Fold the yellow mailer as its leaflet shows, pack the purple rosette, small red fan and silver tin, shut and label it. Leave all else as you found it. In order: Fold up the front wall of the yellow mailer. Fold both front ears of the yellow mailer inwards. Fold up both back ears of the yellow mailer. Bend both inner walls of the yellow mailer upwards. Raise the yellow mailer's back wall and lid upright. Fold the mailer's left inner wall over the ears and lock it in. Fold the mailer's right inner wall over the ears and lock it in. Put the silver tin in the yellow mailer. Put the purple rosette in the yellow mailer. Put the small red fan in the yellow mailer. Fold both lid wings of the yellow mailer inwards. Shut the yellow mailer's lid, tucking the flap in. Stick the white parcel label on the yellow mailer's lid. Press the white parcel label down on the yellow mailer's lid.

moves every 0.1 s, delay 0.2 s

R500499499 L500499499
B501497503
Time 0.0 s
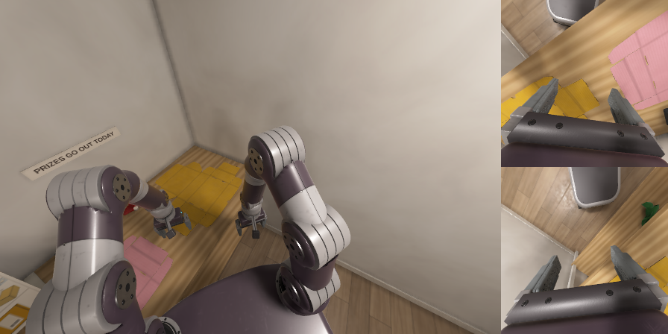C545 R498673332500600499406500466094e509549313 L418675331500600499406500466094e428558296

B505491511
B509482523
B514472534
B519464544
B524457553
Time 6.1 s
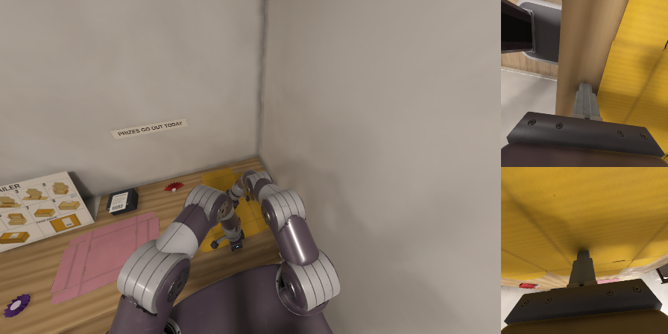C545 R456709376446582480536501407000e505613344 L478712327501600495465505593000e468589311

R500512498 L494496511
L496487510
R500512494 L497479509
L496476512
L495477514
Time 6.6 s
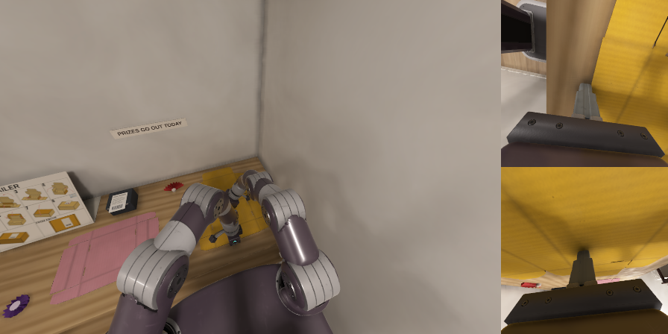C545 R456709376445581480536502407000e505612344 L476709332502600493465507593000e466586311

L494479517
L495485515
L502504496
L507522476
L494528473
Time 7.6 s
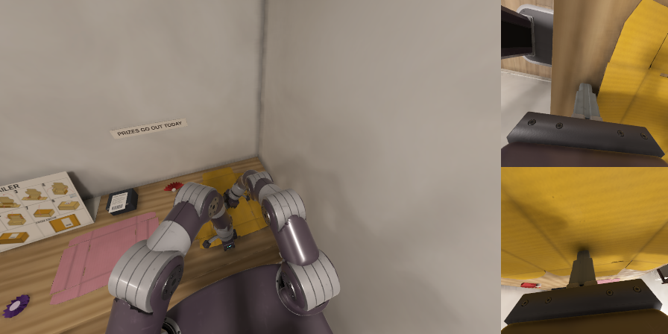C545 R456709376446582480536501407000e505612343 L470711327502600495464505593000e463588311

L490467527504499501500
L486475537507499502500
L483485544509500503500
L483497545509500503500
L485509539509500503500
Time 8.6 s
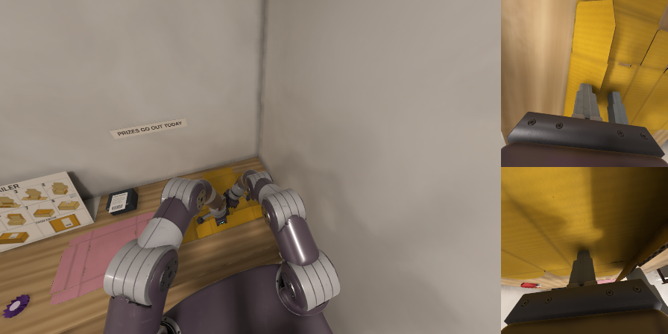C545 R456709376446582480536502407000e505613344 L458704357493598516465482592000e455587314

L498519504
L499514500
L501495485494499498500
R500507494 L503474467488498496500
R501484494498501498500 L501463455487493494500
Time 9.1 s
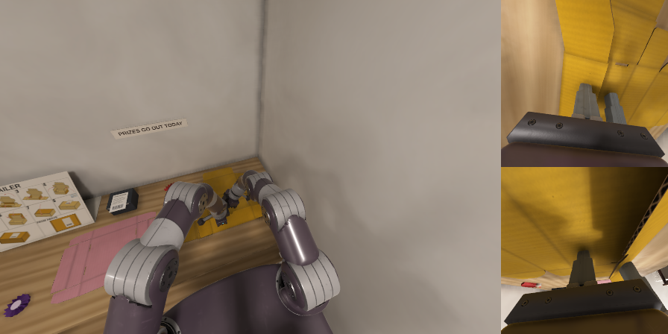C545 R456709377446582481536502407000e505613344 L458705359492598520466478591000e455589315

R503459494496504497500 L497464455489485494500
R511449498491516492500 L493474466491471495500
R521461497483529487500 L492486480494459497500
R526476499480536485500 L491494491496453499500
R527487500480538484500 L491497495497452499500
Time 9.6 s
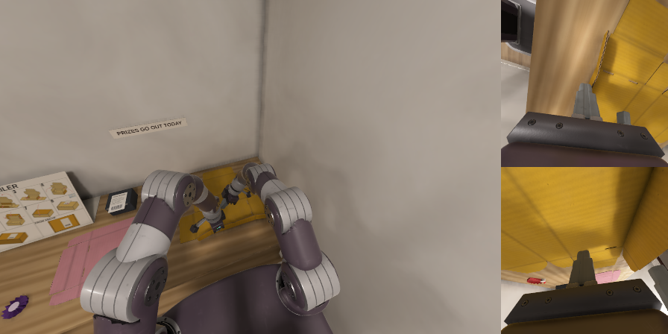C545 R460694374449584481520489403000e507594340 L457690338500600501437499578000e452570306

R527492499481538484500 L492498496497453500500
R527492498482539484500 L491498495497453500500
R527492498483540484500 L492498496498453501500
R527493498484541484500 L492498496498453502500
R527493499486541484500 L491499497498453502500
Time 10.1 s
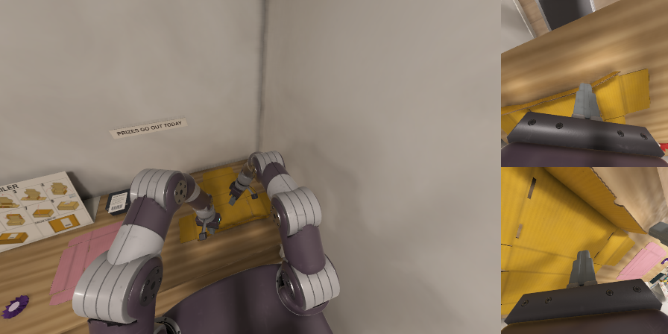C545 R474688373461590482447462424000e511584340 L452688336502600496400502500000e448569306

R527494499487541484500 L491499497498453502500
R527494499488542485500 L492498497498453502500
R527494498490542485500 L492498497498453502500
R526494496492542485500 L492498497498453502500
R526495495493543486500 L491498497497452503500
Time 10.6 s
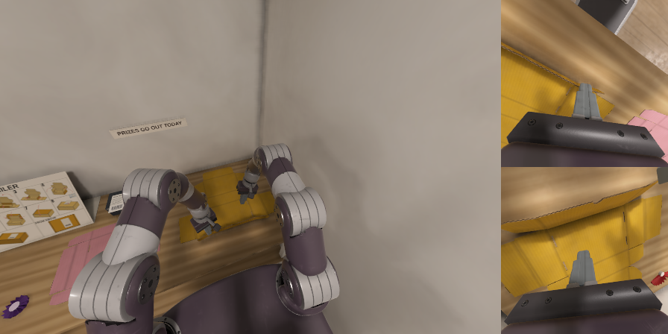C545 R489685373474595484404473494000e515577339 L448688334502600493436496423000e445569306

R525497493493543486500 L491498497497452503500
R524499491494543486500 L492498497497453503500
R524500489495543486500 L492498497497453504500
R524501487496543487500 L491499496497453504500
R523502486498544487500 L492499496497453505500
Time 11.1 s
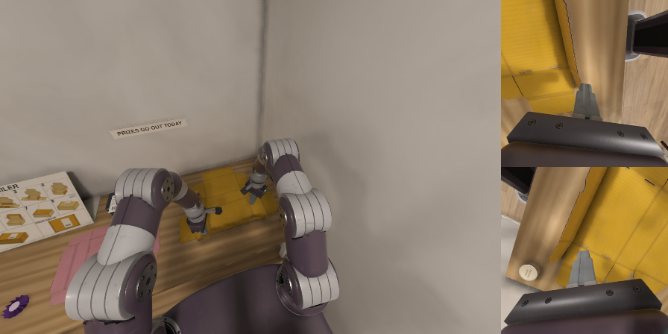C545 R502684370488598486426500568000e518571337 L443687334504599490520490403000e441568306

R523503485499544487500 L492498497497456504500
R522503485501543487500 L495498498498473503500
R520503486502541488500
R513502491501526492500 L500500499500499500500
hold
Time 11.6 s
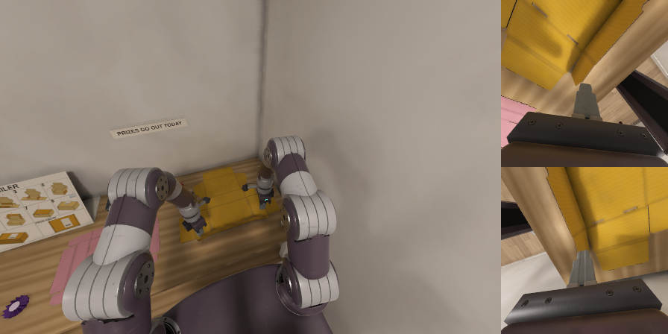C545 R515686363501599489499511599000e520568334 L440686333504599488577489438000e439568306

hold
R499499499
R499499499500500500540 L500499499500500500540
R500501498500501500540 L499501500500501500540
R501504498500502500540 L497504502501502500540
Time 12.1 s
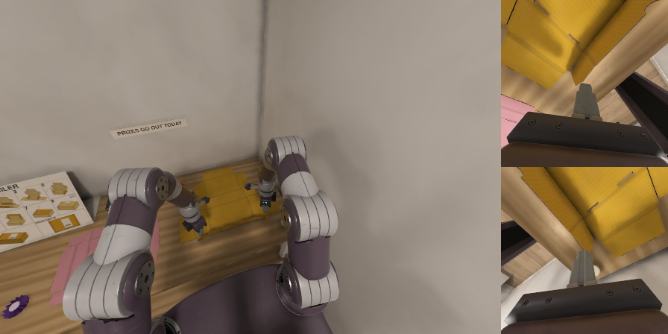C545 R517686362504599488515511598000e520569334 L440687333505599488577489438000e439568306

R500505498501502500537 L496505503501502500528
R500506498 L497507503
R501516497500501500500 L499517500
R501528496 L500528497
R501532495 L501532495
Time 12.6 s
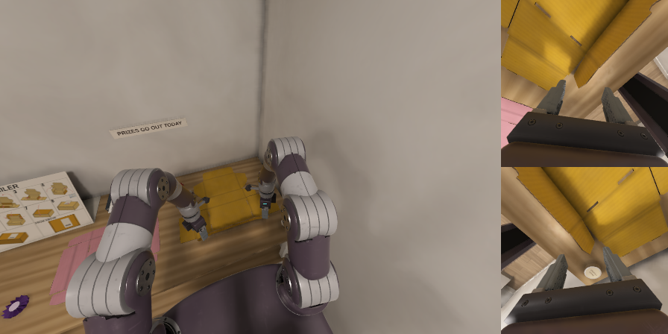C545 R517689361504599489518510598067e520572336 L439690334504599489576489436068e438572309

R501529496 L501529496
R501518496 L501518496
R500507497 L500508497
R500501498
L500500499500500500500
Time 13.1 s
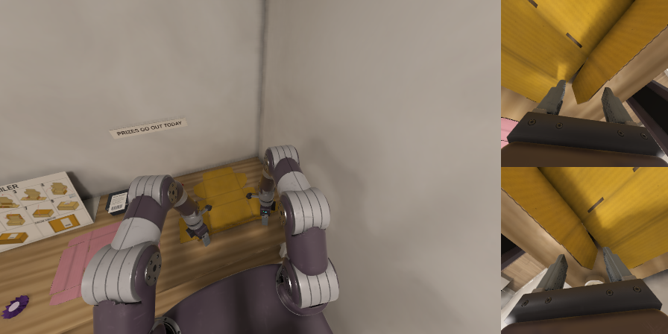C545 R518703359504599488519511598067e520581340 L439703332504599488576489436068e438582312

L500499499
L500499499
R500499499500500500460 L500499499500500500460
R500499496500499500460 L500499496500500500460
R501499493500499500460 L501499494500500500460
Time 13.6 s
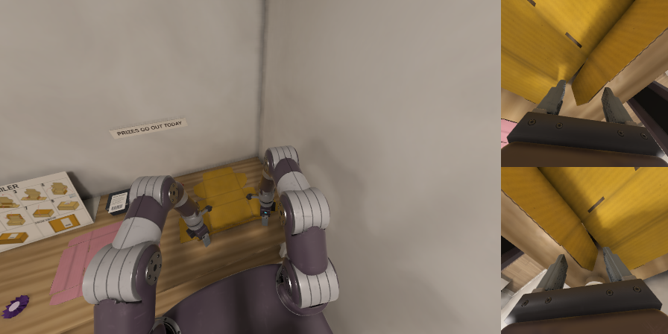C545 R518703359504599488519511598067e520582341 L439704333504599488576489436068e438582313

R501499495500500500473 L501499495500500500472
L500500497
R501503497
R500503498499497500500 L498503499499503499500
R499504503498482502500 L492504501500519498500
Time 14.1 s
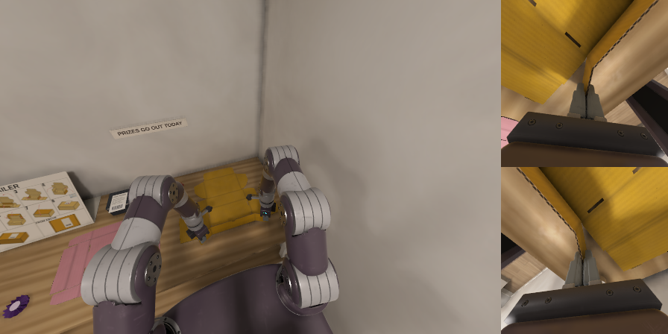C545 R518702359504599489518510598006e520581341 L439703332504599489576490436006e439581313

R496505507498465503500 L485505504500535496500
R491506507500457505500 L483505504502543496500
R488506505502455505500 L485506505505545497500
R485505503504455505500 L490505505507545498500
R482505501506454504500 L494505505507545499500
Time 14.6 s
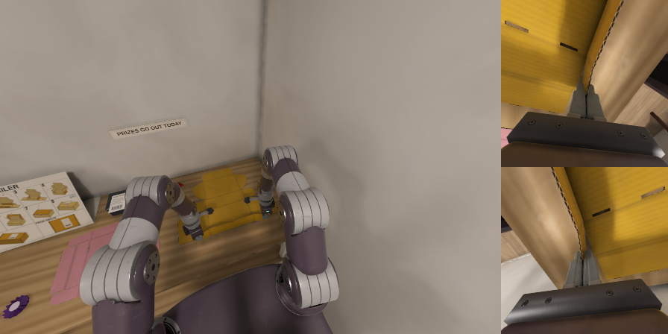C545 R516703362503600492476509597006e518581341 L434703334502600491542491410006e435582313

R478504499504454503500 L498505507505546499500
R476505497501455501500 L502505507502546499500
R473505496500455499500 L505505507500546500500
R472504492500454499500 L507504505500546500500
R472503489500454500500 L510503503501546500500
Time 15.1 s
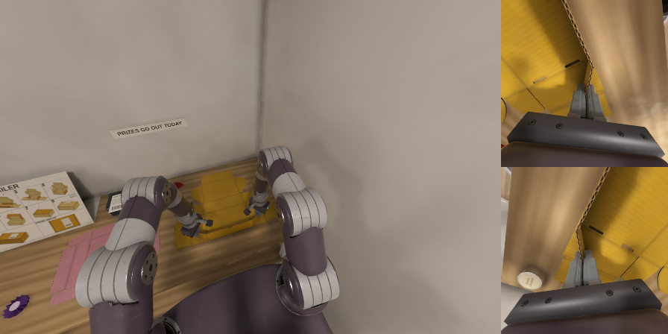C545 R505703365500600500408500540006e512581339 L432703340500600500454500411006e435582313

R472503486500455501500 L513503501501545500500
R472503482500455500500 L515503498500545501500
R473503479500455500500 L516503495500545500500
R475503476500455500500 L516503492500545500500
R478503473500455500500 L517503487500546500500
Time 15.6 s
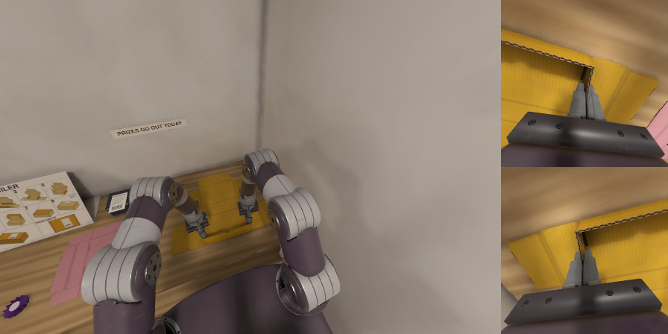C545 R491703359500600500409500458006e501581335 L438704341500600500403500475006e440582313

R481503471501456500500 L517503483499546500500
R483503471501457500500 L516503480499544500500
R488502475501461500500 L514503481499539500500
R493502482501468500500 L511503486499532500500
R497502490501482500500 L507503492500519500500
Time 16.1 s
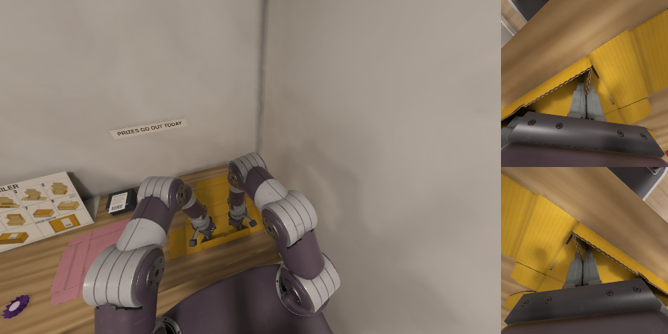C545 R482703347500600499462499408006e494580329 L445704336500600500412500547006e444581311

R499503497501497500500 L501503497500504501500
R501503506500517500500 L493504504500483501500
R504503515500535500500 L485504509500465500500
R508503519500544500500e504504505 L480503509500456500500e486504508
R512502518501547500500e511504510 L478503506501454500500e491502505
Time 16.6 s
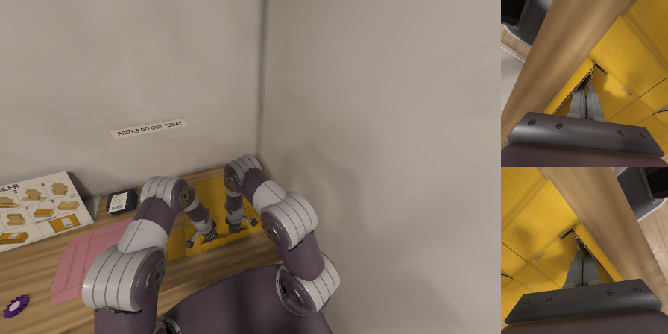C545 R481703345500600499473499404006e493580329 L447704334500600499418500557006e445581312

R516502516501548500500e506503506 L476503503501452501500e483503503
R517502512500544500500 L477503499501456500500
R512502506500528500500 L485503498500471500500
R505502501500511500500
hold
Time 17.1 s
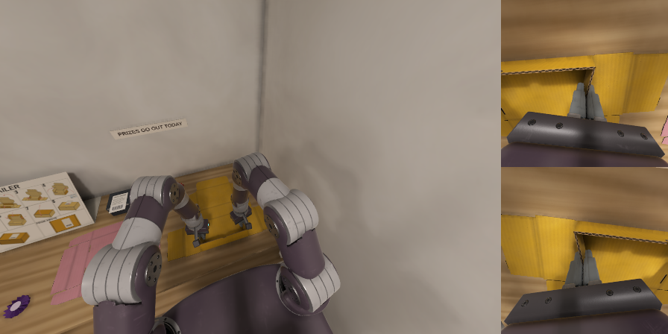C545 R488704354500600499412500453006e499582333 L436705337500600500402501481006e437582313

hold
R500499500 L500500500500500500500
hold
hold
hold
